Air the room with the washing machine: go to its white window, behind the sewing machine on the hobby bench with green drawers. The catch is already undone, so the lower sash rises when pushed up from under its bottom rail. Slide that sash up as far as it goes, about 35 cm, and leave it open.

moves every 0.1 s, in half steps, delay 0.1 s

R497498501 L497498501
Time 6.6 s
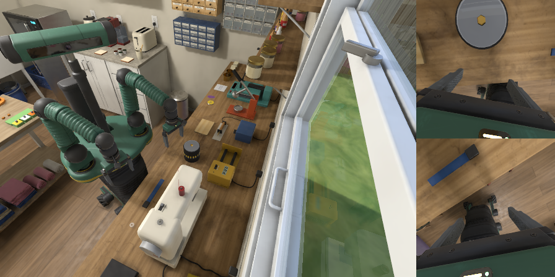C546 R395724392500600500436500423110e325640424 L454724459500600500437500423110e388640498

R497496501 L497496501
R498490499e500494500 L498490499e500494500
R498484499e500486500 L498482499e500486500
R498478499e500478500 L497476501e500478500
R497472501e500472500 L497472501e500472500
R499464502e500466500 L499464502e501466498
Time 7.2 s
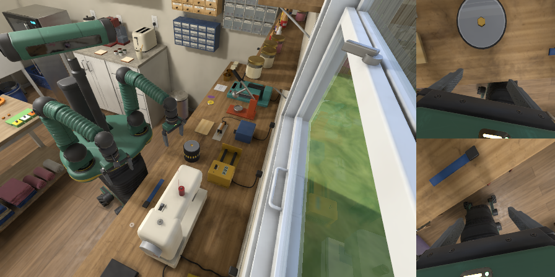C546 R394721392500600500436500423110e325637424 L454721459500600500437500423110e388637498

R499458502e500460500 L500458500e501460498
R497452501e500458500 L498452499e500458500
R497446501e498458499 L498448499e499458502
R498446499e500458500 L497446501e499458502
R498450499e500458500 L497450501e500458500
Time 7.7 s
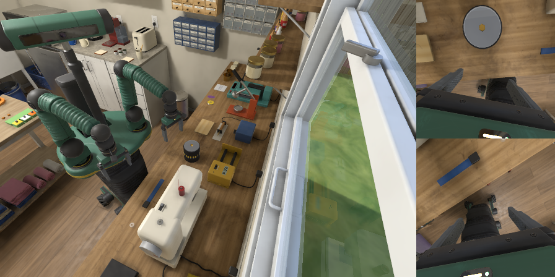C546 R394711392500600500436500423110e324627424 L454711458500600500437500423110e388627498

R497456501e500458500 L497456501e500458500
R497458501e500458500 L497458501e500458500
R497458501e500458500 L497456501e500458500
R497456501e500458500 L497454501e500458500
R497456501e500458500 L497456501e500458500
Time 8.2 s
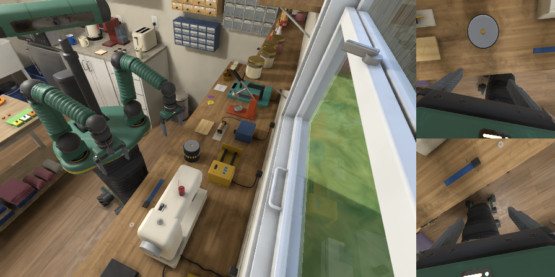C546 R395699392500600500436500423110e324616424 L454699459500600500437500423110e388616498

R497454501e500458500 L497456501e500458500
R498456499e500458500 L498458499e501458498
R498456499e500458500 L498454499e500458500
R497456501e500458500 L497454501e500458500
R497456501e500458500 L499456502e500458500
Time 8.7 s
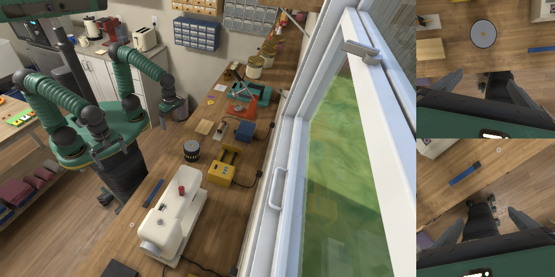C546 R395687392500600500436500423110e324605424 L454687459500600500437500423110e388605498

R497458501e501458498 L497458501e502458501
R499458502e503458499 L497458501e502458501
R499458502e502458501 L497456501e500458500
R497452501e500458500 L497452501e500458500
R497452501e500458500 L497452501e500458500
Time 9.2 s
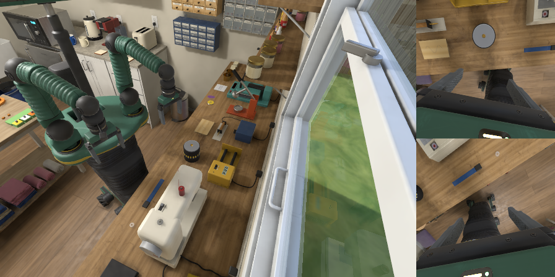C546 R395676392500600500436500423110e324594424 L454676459500600500437500423110e388594498

R497454501e500458500 L497456501e501458498
R498458499e500458500 L497458501e501458498
R498458499e501458498 L498458499e501458498
R497458501e500458500 L498456499e502458501
R497454501e500458500 L497454501e500458500
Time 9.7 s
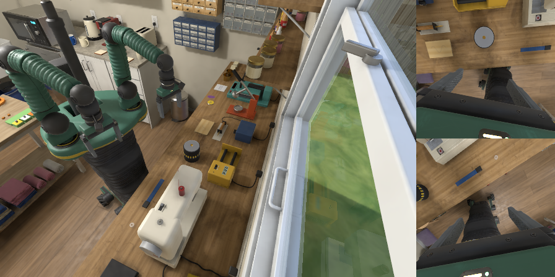C546 R395665392500600500436500423110e324583424 L454665459500600500437500423110e388583498

R497454501e500458500 L497454501e500458500
R497456501e500458500 L499456502e500458500
R497456501e500458500 L497456501e500458500
R498458499e500458500 L497458501e500458500
R498456499e500458500 L497456501e500458500
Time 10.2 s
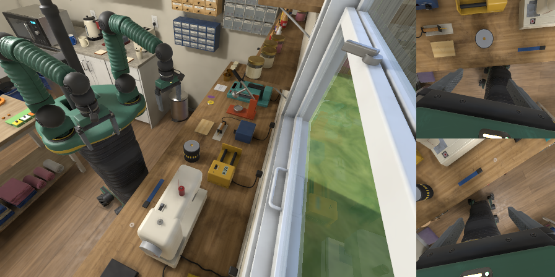C546 R395654392500600500436500423110e324572424 L454654459500600500437500423110e388572498

R497456501e500458500 L498456499e500458500
R497456501e500458500 L498456499e500458500
R497454501e500458500 L497454501e500458500
R497456501e500458500 L497456501e500458500
R497458501e500458500 L497456501e500458500
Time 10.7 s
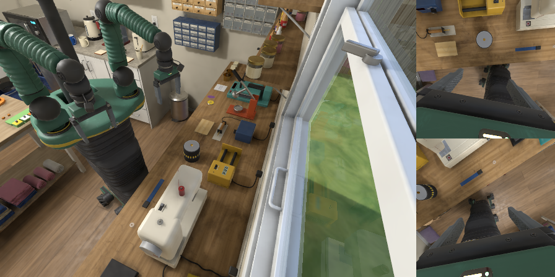C546 R395643392500600500436500423110e324561424 L454643459500600500437500423110e388561498

R497456501e500458500 L497456501e500458500
R497454501e500458500 L497454501e500458500
R497456501e500458500 L497454501e500458500
R497456501e500458500 L497456501e500458500
R497460501e501458498 L497460501e500458500
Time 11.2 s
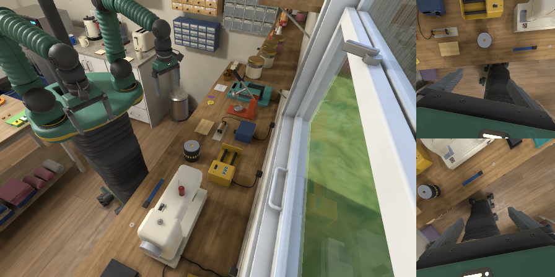C546 R395633392500600500436500423110e324550424 L454633459500600500437500423110e388550498

R497464501e501458498 L497466501e503458499
R497472501e503462499 L497472501e503462499
R497478501e502474501 L498478499e501474498
R498486499e500488500 L497484501e500488500
hold
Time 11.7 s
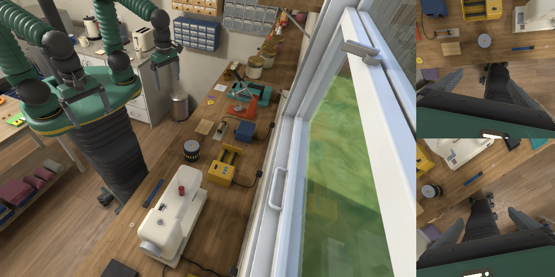C546 R395624392500600500436500423110e325540424 L454624459500600500437500423110e388540498

hold
hold
hold
R497492501 L497492501
R497480501e500484500 L497480501e500484500
R497464501e500466500 L497464501e500466500
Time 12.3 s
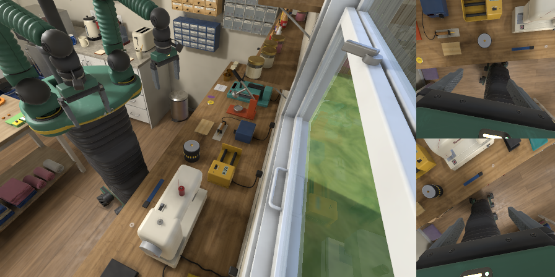C546 R395624392500600500436500423110e325540424 L454623459500600500437500423110e388540498

R497452501e500456500 L497450501e500456500
R496446501e497456501 L496446501e500456500
R496446501e497456501 L497446501e500456500
R497450501e500456500 L497450501e501456498
R497456501e501456498 L497456501e501456498
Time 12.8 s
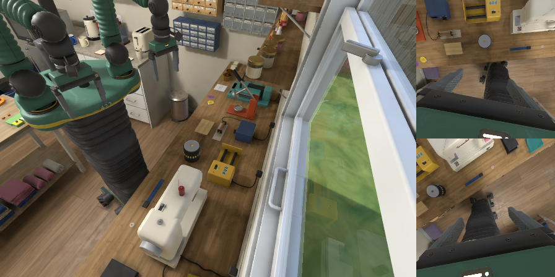C546 R395613392500600500436500423110e324530424 L454613459500600500437500423110e388530498

R497454501e500456500 L498454499e500456500
R497454501e500456500 L498454499e502456501
R497462501e502456501 L497462501e503456499
R497478501e503466499 L495478503e503466499
hold
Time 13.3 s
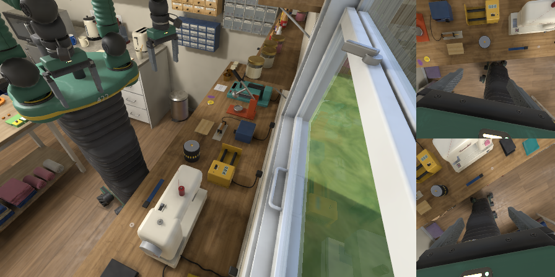C546 R395602392500600500436500423110e325518424 L454602458500600500437500423110e388518498

R497496501
hold
hold
hold
B501499501
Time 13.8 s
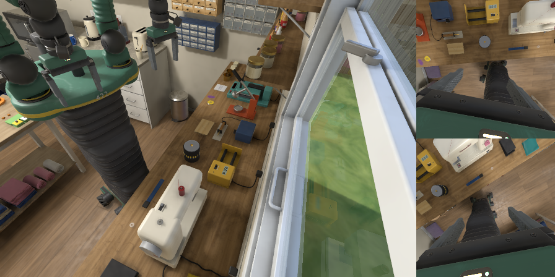C546 R395600392500600500436500423110e325516424 L454600459500600500437500423110e388516498

L497496501 B505493506
B511481514
B519469523
B525460531
B530454536
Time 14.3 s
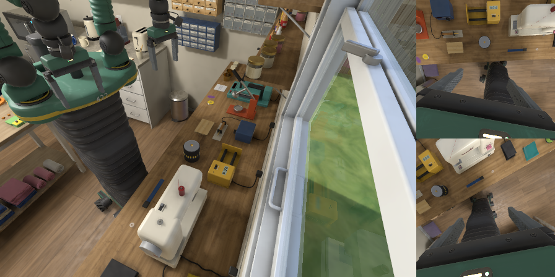C546 R398600387500600499441499419110e325516414 L454600457500600499441499419110e386516491

B532451538
B532451538
B529456535
B524463530
B518473522
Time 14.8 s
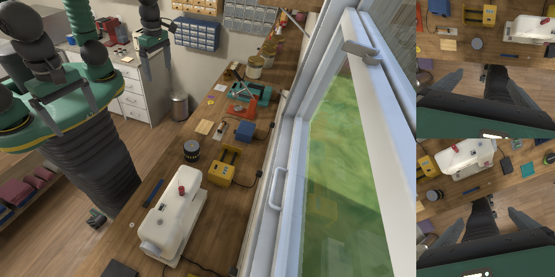C546 R406601358500600501452501412110e331516382 L451600435500600501452501412110e380516466

B510485513
B505493506
B507489508
B516477517
B523466525
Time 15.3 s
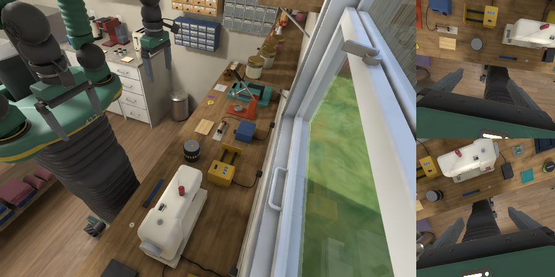C546 R410600356500600500456500410110e335516370 L453600435500600500457500410110e379516457

B525462527
B522466524
B515477516
hold
hold
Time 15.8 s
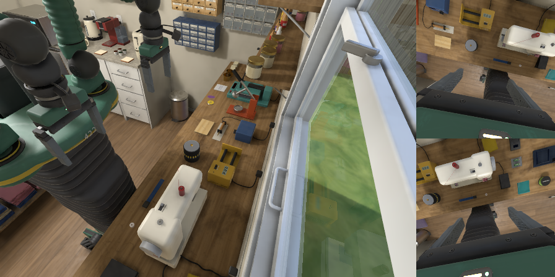C546 R420601335500600502464501407110e343516349 L455600417500600502464501407110e379516440

hold
hold
hold
hold
hold
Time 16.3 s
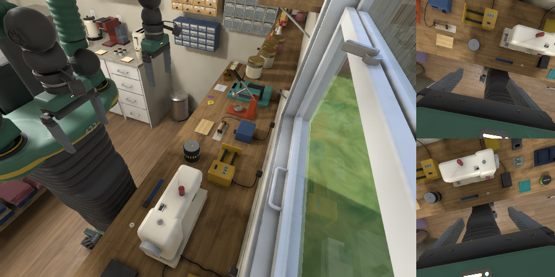C546 R420600346500600499464499407110e343516350 L455601428500600499465499406110e380516441

hold
hold
hold
R516502503500494494496 L514504496497508495496
R547508503498486489491 L542512489498514489491
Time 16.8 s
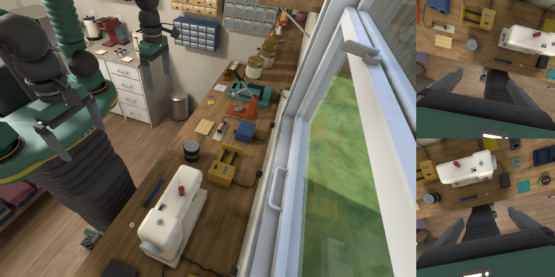C546 R419600340501600500464501407109e343516349 L454600422500600500464501407110e379516440

R575516498497480484500 L568520474497522484500
R590520490496476480493 L582524462496526480493
R594522483496474475500 L584524452496530475500
R593522481494472475494 L582522445496532473494
R589518481492472474500 L577518441496532473500
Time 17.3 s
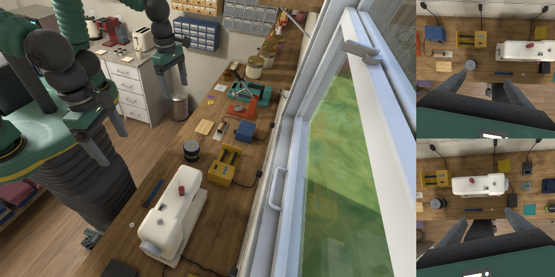C546 R440606338517599499484502401088e352517347 L473606414516599496444505417088e388517438

R587516481490472473493 L572518442499530472493
R589516481488472473500 L572516442499530472500
R589516481488472473493 L573516440499530472493
R589516481486474474500 L575516441499530470500
R588514483484474473494 L572516442499530470494
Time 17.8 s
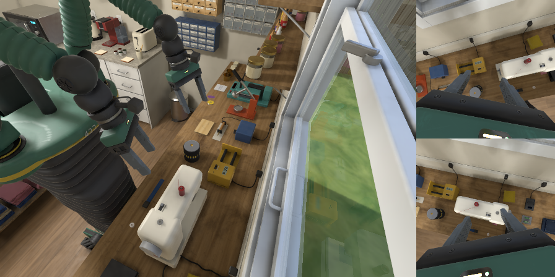C546 R464611333538592497509493401074e364520344 L493612399536593488427520435074e399520433

R585514485482474473500 L567514440499530470500
R582512483479474474493 L565512440500528468493
R578510482479476474500 L560510440500528468500
R576508481479476474493 L556510441502526469493
R573508483477476475500 L553508442502524469500
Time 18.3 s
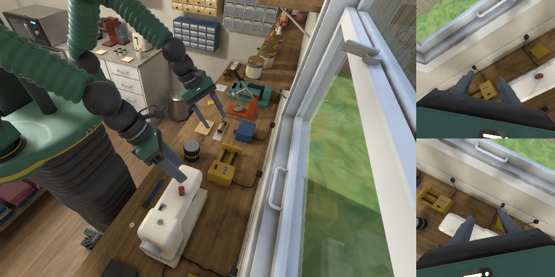C546 R487615329558581493528473408055e375525341 L511616383554581477420540455055e410525429

R571508484474478476494 L551508443504524470494
R566508484474478476500 L548506445505524468500
R564508486472480476493 L545506448505524468493
R560506486472480476500 L542504451505522468500
R554504489472480478494 L537504453505520468494
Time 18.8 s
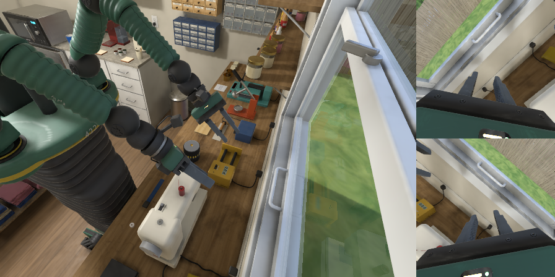C546 R505619324574566489537447424041e386532340 L525619369567566467426562474041e418532422

R551502488470482477500 L534504455505518468500
R544502488472486478500 L531502458505516468500
R527500494482492485500 L517498474503510478500
R509496499492496493500e511512499
R503494499493498496497e506508487 L499494497500502494497
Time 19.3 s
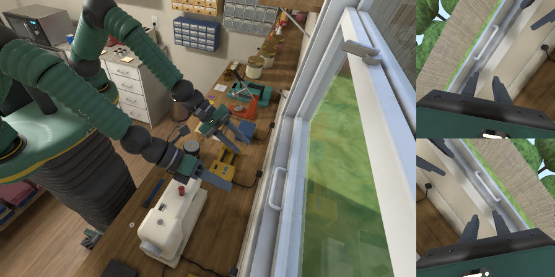C546 R517620321585551487535427442035e396539346 L533621359576551460440578486035e422539411

R514498496484494490500 L508498484503508484500
R530502493474490483500 L518502470506512475500
R537506491469488479500 L524504466506512468500
R537504491467488478500 L524504468507512467500
R530504493467490480500 L518502472507510467500
